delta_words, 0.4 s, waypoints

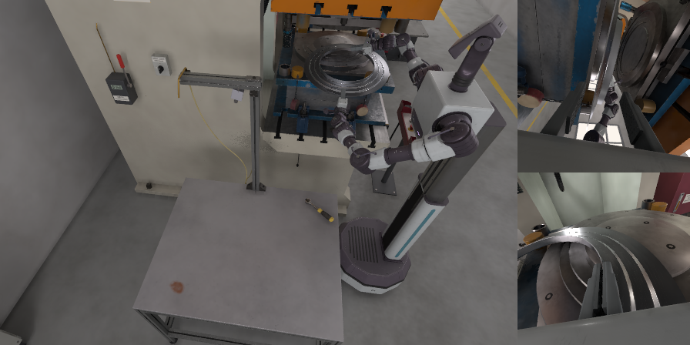R 578 846 1786, -83 35 43, 41 -14 90, 2. L 467 921 1394, 21 -13 97, -3 -99 -12, 58. Camera 2118, 0 75 66, 100 0 0

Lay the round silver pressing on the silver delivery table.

R right 0 tipaway 0 close 2 L right 5 up 2 away 28 tipaway 0
